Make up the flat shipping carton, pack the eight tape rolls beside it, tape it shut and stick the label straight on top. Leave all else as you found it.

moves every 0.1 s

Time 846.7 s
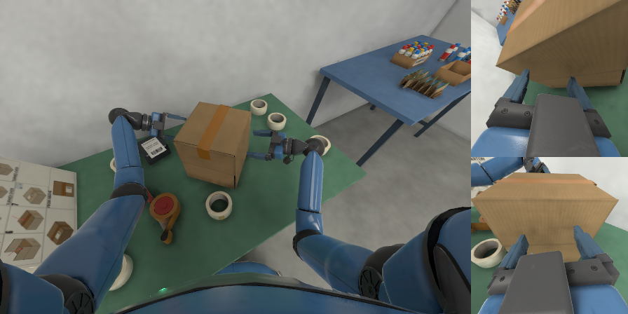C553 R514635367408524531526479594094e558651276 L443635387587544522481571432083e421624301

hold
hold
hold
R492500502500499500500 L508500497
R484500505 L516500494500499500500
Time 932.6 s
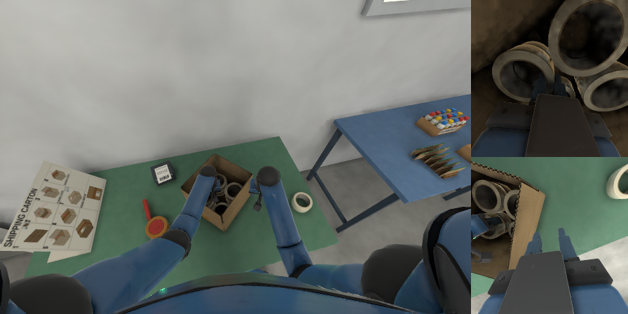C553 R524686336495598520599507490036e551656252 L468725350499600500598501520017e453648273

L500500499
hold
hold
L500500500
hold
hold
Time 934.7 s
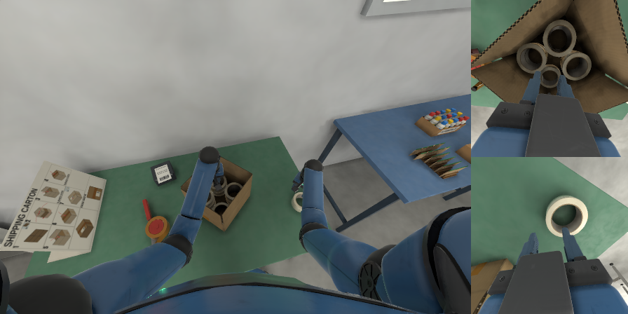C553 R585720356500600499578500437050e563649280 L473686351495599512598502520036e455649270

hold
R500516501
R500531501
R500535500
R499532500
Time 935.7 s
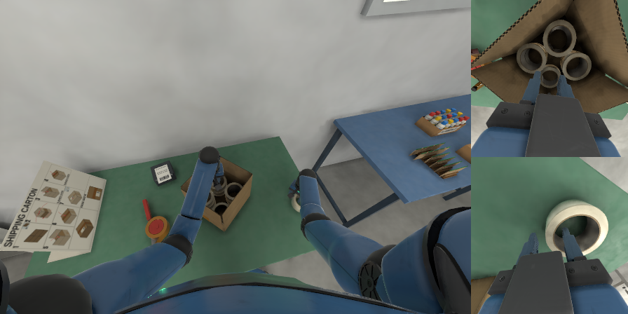C553 R584739356500600499578500437050e565645287 L473686351495599512598502520036e455649270

R500499500500500500460
R500500500500500500460
R500500500500500500460
hold
R500499500500500500460
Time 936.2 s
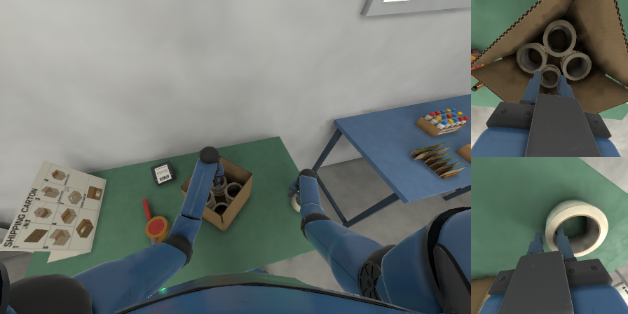C553 R584739356500600499578500437023e565645287 L473686351495599512598502520036e455649270

R500499500500500500470
hold
hold
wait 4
R500499499
hold
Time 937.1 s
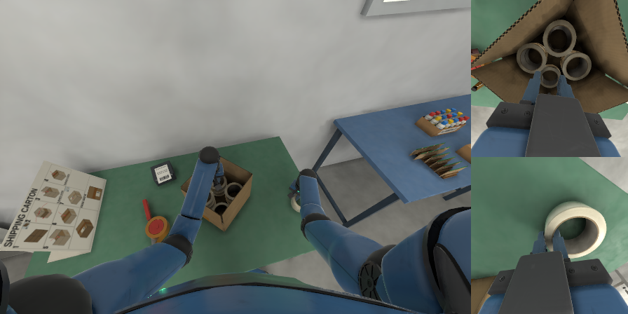C553 R584739356500600500578500437017e565645287 L473686351495599512598502520036e455649270

hold
hold
R500480500 L480489482504497499500
R497460500500501500500 L461479463508494497500
R479452498502504501500 L455479455508492495500
R459450496503507503500 L456485455506491495500
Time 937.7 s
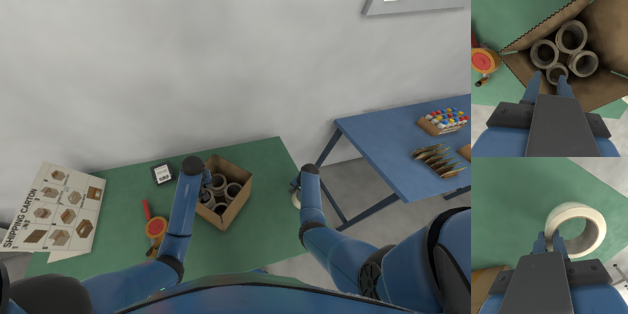C553 R581725356499600501576502435017e561649279 L459680339498598521596496528036e448654254

R450451497504507504500 L459495457503490494500
R450452499504507504500 L463506462500489494500
R451453499504507504500 L469518470498489496500
R451453499504507505500 L476524477498489497500
R450454498504507505500 L487516486498493499500
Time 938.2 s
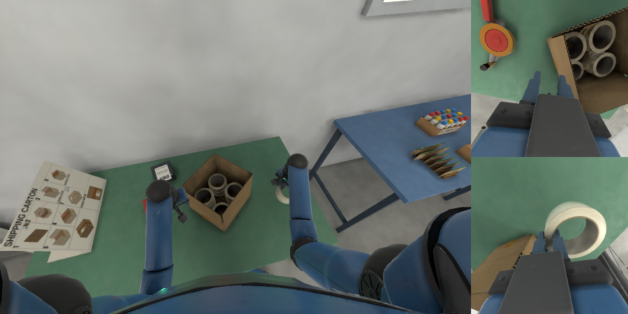C553 R554699354492599510566513426017e554653269 L441685320504597522588486546036e446656233

R450453497505507505500 L496505494
R448454497505507505500
R447456498505508505500 L500500500500500500500
R445459500504509505500
R443463500504510505500
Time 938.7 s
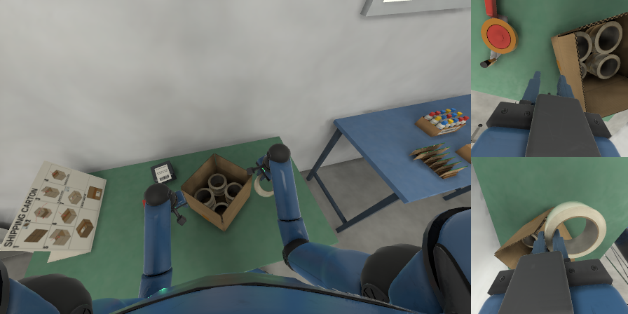C553 R526675353486597521552525418017e548652270 L440686319503598521587487548036e446656232

R442470501503511505500
R441479501502512504500
R441488502500514502500
R440494502499515501500
R438500501499515500500
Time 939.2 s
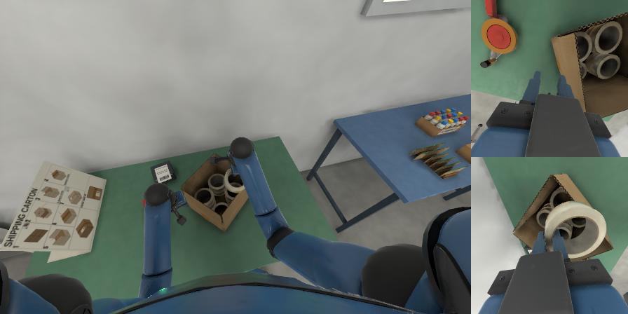C553 R496665354487595527531529410017e535648278 L440686319503598521587487548036e446656232

R441505500500514499500
R463504500500509500500
R488500499
hold
hold
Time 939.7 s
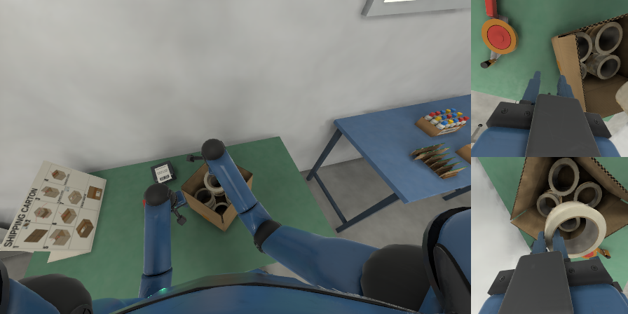C553 R477666354492596528516529406017e527645280 L441686319503598521587487548036e447656232

hold
hold
R499500501 L498500499
L498500499
hold
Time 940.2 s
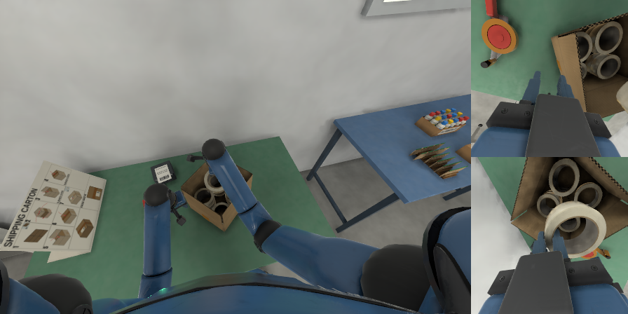C553 R477667354492596528516529406017e526645280 L440686319503598521587487548036e447656231

hold
hold
R501523494494500499500
R502546488489500497500
R502553486488500497500
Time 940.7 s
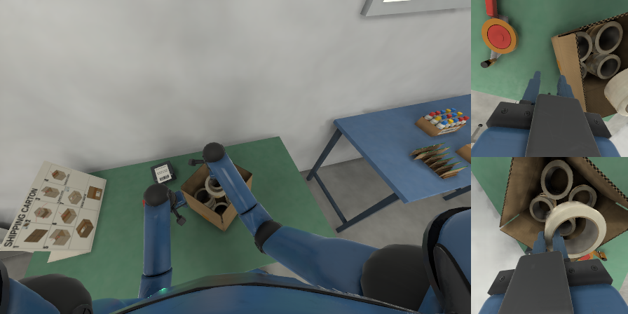C553 R477677352494598520516521404017e527645280 L440686319503598521587487548036e446656232

R502550487488500498500
R502547486489500498500
R502543486491500498500
R502540487492500499500
R502541488493500499500
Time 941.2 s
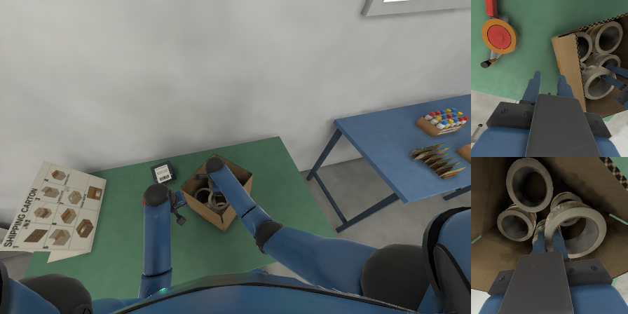C553 R478703344498600501517501401017e527645280 L440686319503598521587487548036e446656231

R502546492496499499500
R501548497
R500536500500500500500
R500519500500500500519
R500506500
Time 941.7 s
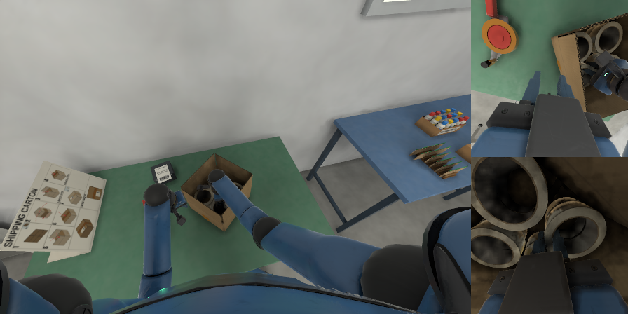C553 R479725342500600497517497402017e525643283 L440686318503598521587487548036e446656231

hold
R500499500
hold
hold
hold
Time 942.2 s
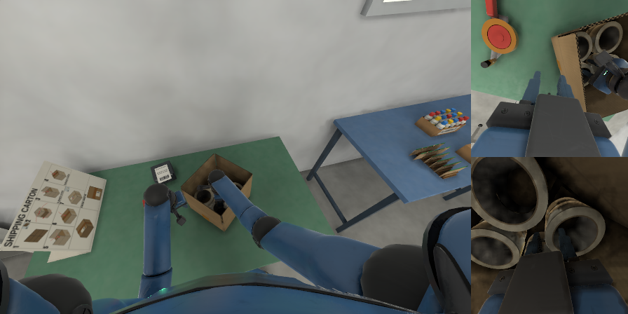C553 R479725343499600497517497402036e525643283 L440686319503598521587487548036e446656232

hold
R500470500 L500500500500500500540
R499441501501500500500 L500500500500500500540
R499435505504500501500 L500499499500500500540
R499441508506500501500 L500499499500500500540
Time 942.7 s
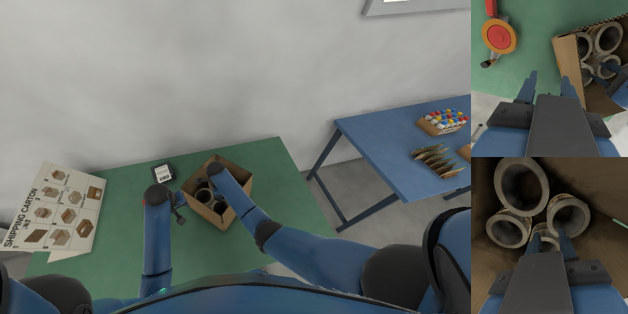C553 R478705344498600500517500402036e528645280 L440686319503598521587487548056e446656232

R498443512507500502500 L500499500500500500538
R499448512507497502464
R505469511507480499500
R511492508508461496500 L501498503501499499500
R513501506509453495500 L508487521503493491500
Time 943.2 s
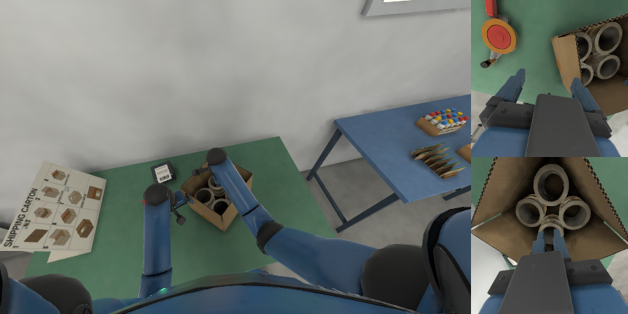C553 R479685349496599512538513408019e529646279 L440686319503598521587487548094e446656232

R513499506509452494500 L516475541505486483500
R512497506509452494500 L521469554505483479500
R511496506509452494500 L523470561505482475500
R511495505509452493500 L524477564504481472500
R510493504510453493500 L523485560504482471500
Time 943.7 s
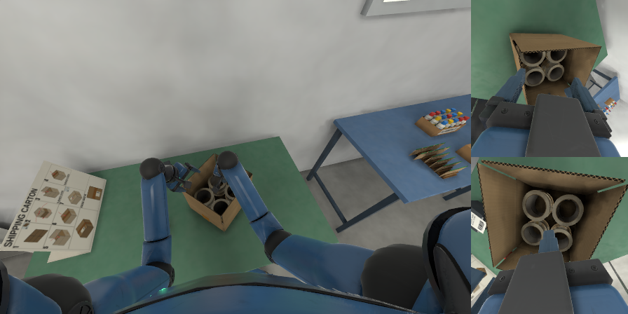C553 R487683352489596524598515487000e535650274 L451672348534587536554451569094e443654256

R510493502510453492500 L514492537503489481500
R511492502511453491500
R511492501512453491500 L501499499501499499500
R511492501513453490500
R511493502513454489500
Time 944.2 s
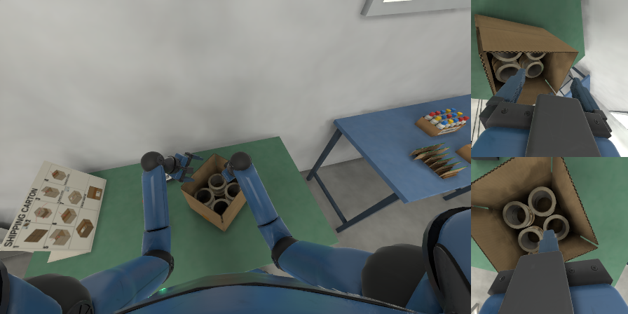C553 R492679354480593531570492571000e540652270 L455669358544579542537441572094e442653261

R511493503514454489500
R511494504515455489500
R510495503516455489500
R510496502518456488500
R511498502520457487500
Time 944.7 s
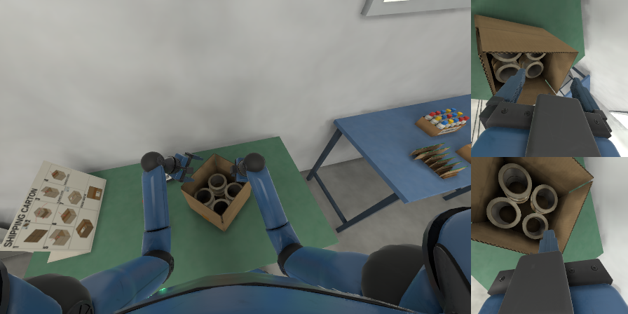C553 R498676355471589535498463593000e545653265 L455670358544579542537441572094e442653260

R510500502521457487500
R509503502520461488500
R505502501513476493500
R502501500505492497500
hold
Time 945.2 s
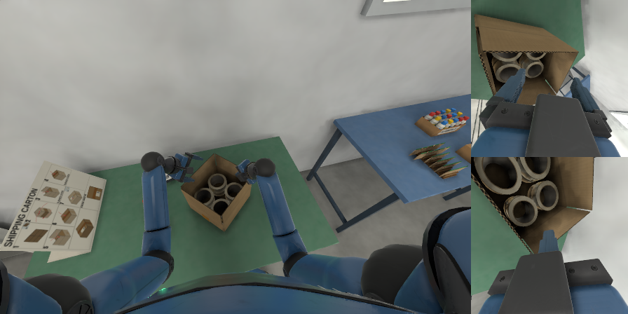C553 R502677356462583542440444557000e548655260 L454670358544579542537441572094e441653260

hold
hold
hold
hold
L501500500
hold
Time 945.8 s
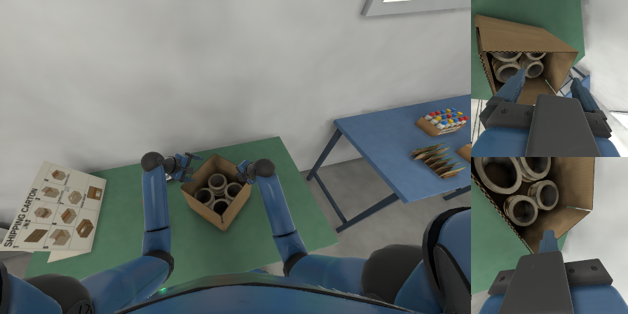C553 R502677356463583542440444557000e548655260 L455670358544579542537441572094e442653260

hold
hold
R500527499 L500527500
R503551497 L498551502
R516538488 L486538509
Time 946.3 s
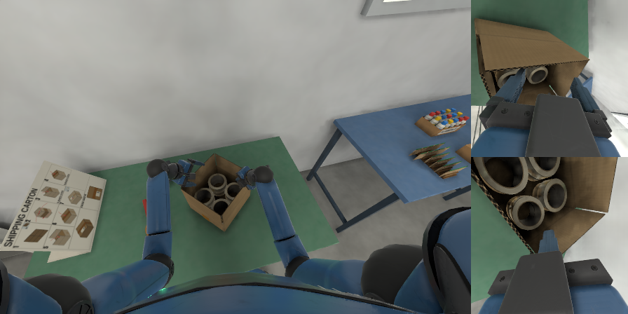C553 R503690355463583541440444557000e549655257 L454683359544580542538442572094e442653258

R529512480 L473512518
R532502477 L470500521
R528499480 L473497519
R515488490 L485487510
R500476500 L499475500
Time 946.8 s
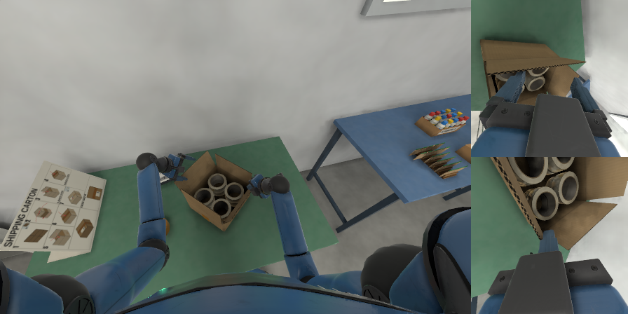C553 R516688347462583542440444557000e553656245 L442681367544579542537441572094e437650267

R487466509 L511464493
R480462517 L517461485
R477476534499500503500 L516476471502501499500
R475495551498500505500 L513494458502501497500
R475503558498500505500 L512502452502501496500
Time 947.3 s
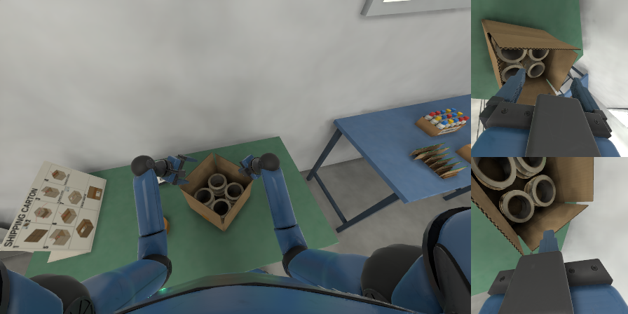C553 R505676362460582541442443558000e548654265 L449668355545578544536439570094e440653258

R475503559499500506500 L512502451503501496500
R475503558499500506500 L511502451503501496500
R478504554498500506500 L510504454502501497500
R487513533496500506500 L508516473498501500500
R496523512494500506500 L505528492493501503500
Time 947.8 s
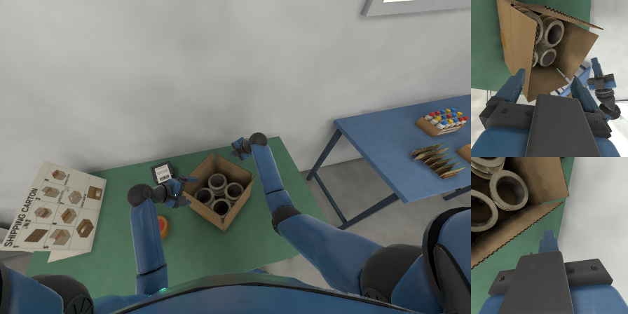C553 R493681390450579535448440561000e542643292 L455674332549575544535437569094e447656234

R501529502492500506500 L503533501491500505500
R500527499492500506500 L503531504492500506500
R495519492 L507521509495500504500
R490510484 L510510515
R486503478498500499500 L513504518499500501500
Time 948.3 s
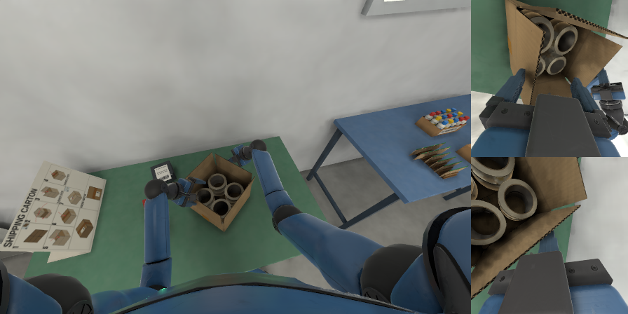C553 R490692385445579528452443567000e542642292 L458686337544582536539447575094e445656238

R484500477495500498500 L515502519
R483503477494499498500 L516504521499501501500
R483507477494499498500 L515508522498501501500
R484513478493499498500 L514512520498500501500
R486519480493499498500 L513515518499500501500
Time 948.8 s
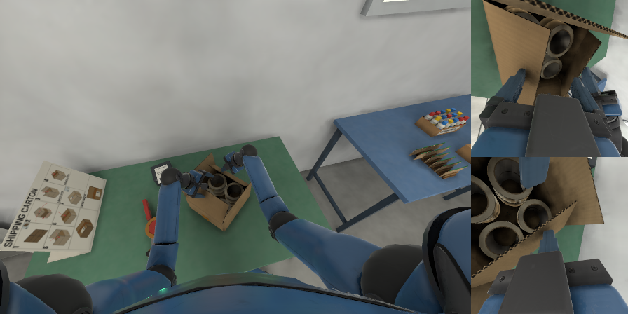C553 R482696373449584518449453572000e539645287 L466691349541585532541451577094e445655250

R489524484494499498500 L512519515499501501500
R491527488493499498500 L511523513498501501500
R495528494493499498500 L508525511496500502500
R499527498494499497500 L506527509495501503500
R502523502494499497500 L505528505495501503500
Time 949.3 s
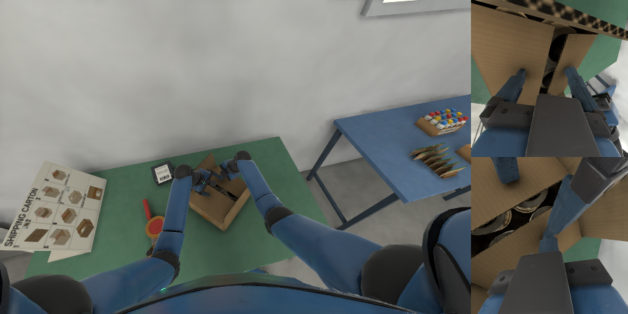C553 R478709369452588507446464576000e536642291 L471703355538589526545458579094e446653260

R504514505494500497500 L502526502495501503500
R510488507496500498500 L501517500
R517463507499502500500 L499508499498500501500
R528457498498511503500 L499506498495501503500
R537462488496520507500 L500508498491502506500
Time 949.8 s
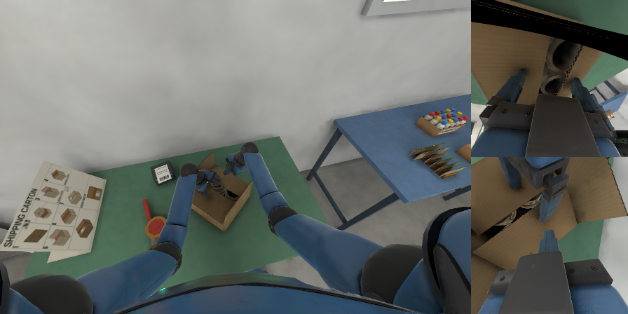C553 R486698370452588505452468582000e539643291 L471709356534592519547465581094e447651265

R539465481497525510500 L500511498489503508500
R538465475498528513500 L500512497488503509500
R534466469498530515500 L500513497487503509500
R526467462497531518500 L500513497486503510500
R519472456496531520500 L499511497487503508500
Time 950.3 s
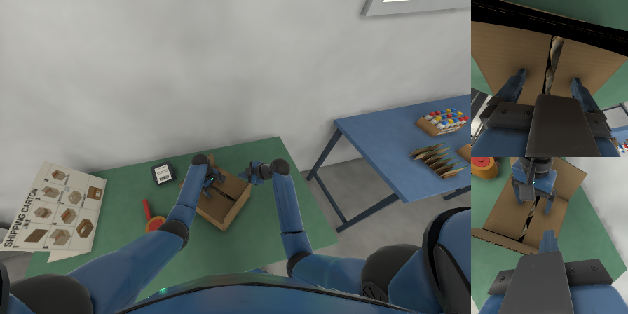C553 R506678353440572534516469594000e551655260 L472714356518598494556496583094e451645280

R515482453495530521500 L499507497493502504500
R516493450493530521500
R521504446490532523500
R522508452490529521500
R513505474495516512500
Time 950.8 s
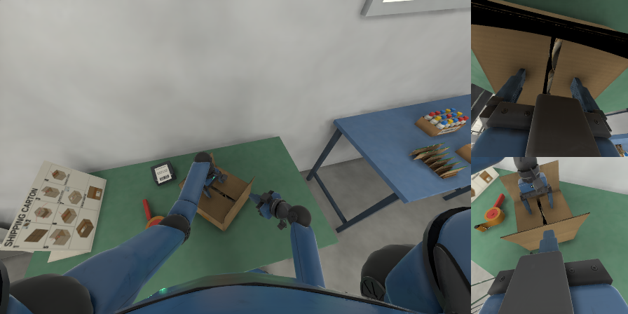C553 R516677327441557557569499573000e554651216 L472714356516598491556499583094e452643284

R503502494499505503500
hold
hold
hold
L499503498499500500500
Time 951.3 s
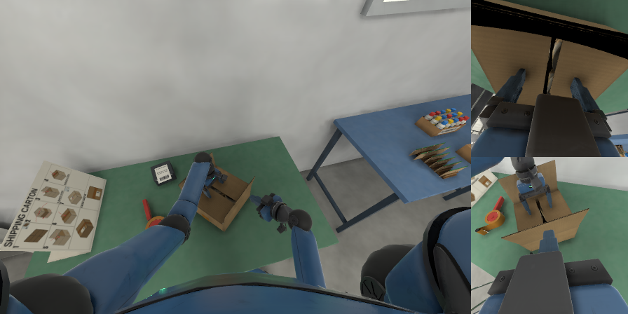C553 R517677327441556558570499571000e555650213 L472715355515598490557499582094e452643283

R499505499
R496520499
R493534498
R493539497
R489534501
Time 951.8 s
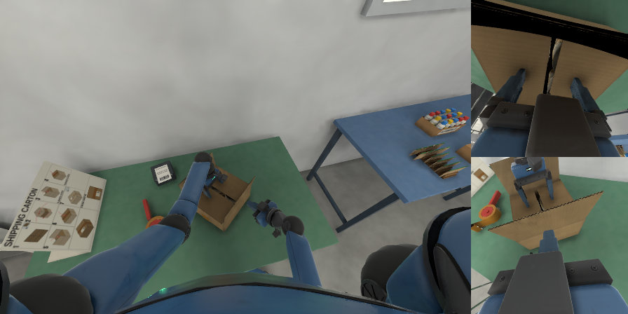C553 R514692326441556558570500571000e556649212 L472715356515598490557500583094e452642284

R477516512
R468500521499500500500
R469494522498500499500
R473496519497500497500
R475500518497500497500
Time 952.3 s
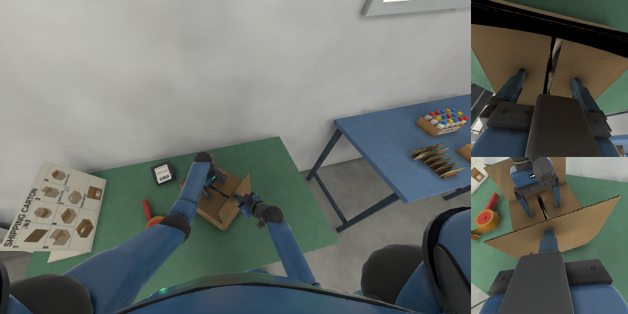C553 R498693335443560556570500571000e560654226 L472715356515598490557500583094e452643284

R476506518496499497500
R477511517496499496500
R478514516496500496500
R481516513496500496500
R485518511496500496500
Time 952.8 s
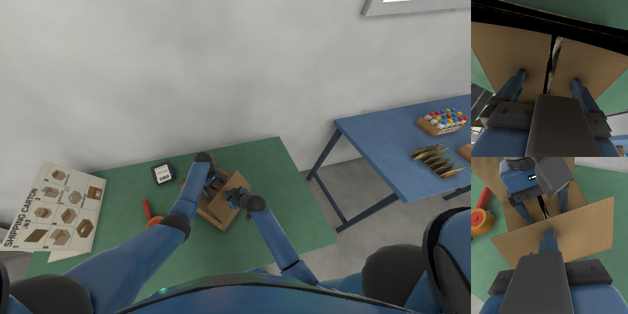C553 R487700343448568551570499572000e555656241 L472715356515598490556500583094e452643284

R487521510496500497500
R489523508496500497500 L499496498
R492524506497500497500 L499474498
R495523504497500497500 L495454501500499496480
R498514501 L482445508501494487500
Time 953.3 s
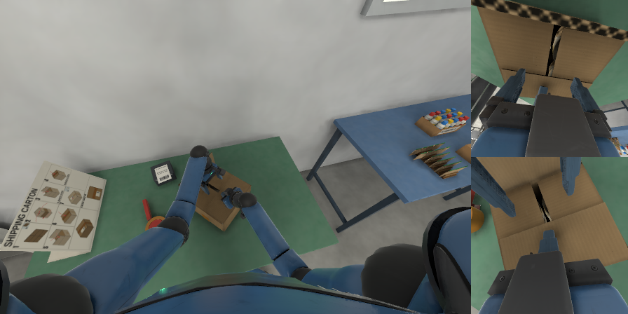C553 R483711346452574547570500571000e551656250 L470700356520598491555497583094e451644282

L470445514501489479500
R500504499 L464448516500486477500
L463454516498484479500
L463465516494481482500
L463477516491478485500
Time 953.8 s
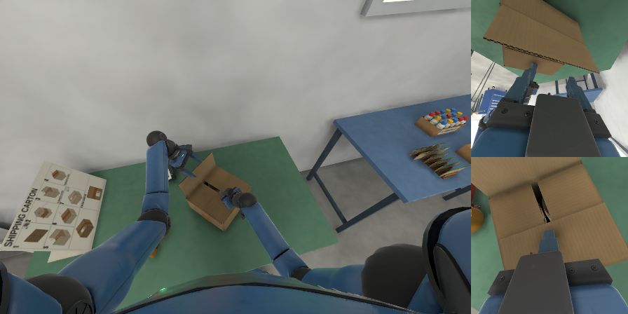C553 R483711346452574547570499571000e551656250 L451677364556583500522485596074e436641287

L460488516489478488500
L456498517489478489500
L450510519492478489500
L452522516495480491500
L473536508497489496500
